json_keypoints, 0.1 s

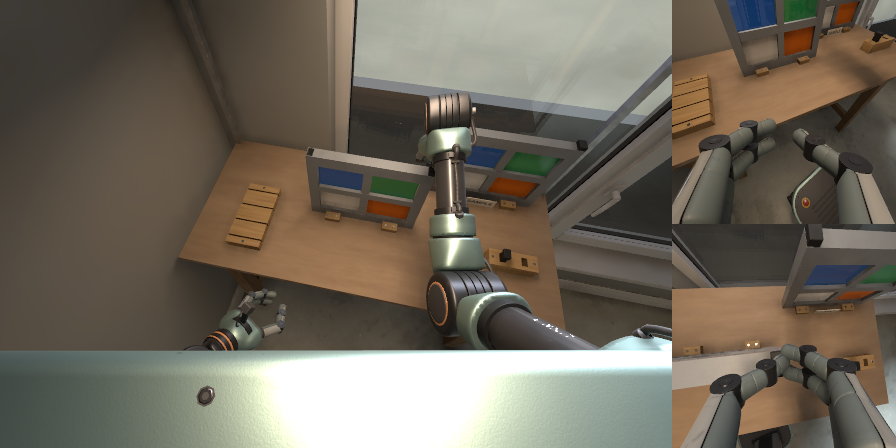R 605 -247 1101, 31 -24 -92, -26 -95 16, 0, tips 0 -2 141, 12 5 144, -12 5 140. L 293 143 976, 64 -45 -62, -62 -78 -7, 18, tips 0 18 145, 12 -17 146, -12 -17 146. Base. Head 0 61. Camera 109 2 1685, 49 0 -87, 0 -100 0
{"right": {"points": [568.0, -218.9, 1212.0, 607.4, -237.9, 1099.8, 602.2, -256.9, 1103.0], "thumb": [0.0, -2.3, 141.2], "index": [11.5, 5.0, 144.0], "middle": [-11.5, 5.5, 140.0]}, "left": {"points": [215.5, 197.6, 1049.5, 281.1, 128.3, 974.3, 304.5, 158.1, 976.8], "thumb": [0.0, 18.2, 145.1], "index": [11.5, -16.8, 146.1], "middle": [-11.5, -16.9, 146.2]}, "base": [0.0, 0.0, 0.000], "head": [-0.001, 1.063]}

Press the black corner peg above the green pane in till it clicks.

{"right": {"points": [568.3, -217.9, 1200.9, 606.4, -236.1, 1088.1, 601.2, -255.1, 1091.2], "thumb": [0.0, 0.5, 140.1], "index": [11.5, 1.2, 143.0], "middle": [-11.5, 3.5, 143.0]}, "left": {"points": [218.2, 196.9, 1049.4, 283.5, 127.7, 974.0, 306.9, 157.5, 976.4], "thumb": [0.0, 18.3, 145.1], "index": [11.5, -16.9, 146.1], "middle": [-11.5, -17.0, 146.1]}, "base": [0.1, 0.0, 0.000]}
